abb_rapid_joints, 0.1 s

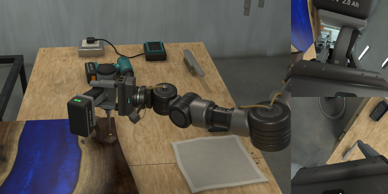R joints 156 -6 -116 97 -41 61 -155, 385 49 340, 0 0 -100, 0 100 0, 110. L joints 117 101 -126 100 12 -32 -9, 519 774 240, 85 53 0, 1 -2 100, 59. Torso joints 777. Camera -240 1454 851, 54 -66 -52, -77 -64 0
T_ROB_R: MoveAbsJ [155.9,-6.3,-116.5,96.5,-40.6,60.5,-154.7], vmax, fine, tool0;
T_ROB_R: g_MoveTo 110.0;
T_ROB_L: MoveAbsJ [117.3,101.4,-126.2,100.4,12.5,-31.7,-9.4], vmax, fine, tool0;
T_ROB_L: g_MoveTo 58.6;
Set_torso [776.9];

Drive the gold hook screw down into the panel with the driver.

T_ROB_R: MoveAbsJ [156.0,-6.0,-116.3,97.1,-40.6,60.3,-154.5], vmax, fine, tool0;
T_ROB_L: MoveAbsJ [117.3,101.6,-125.8,100.9,12.4,-32.0,-9.9], vmax, fine, tool0;
T_ROB_L: g_MoveTo 49.2;
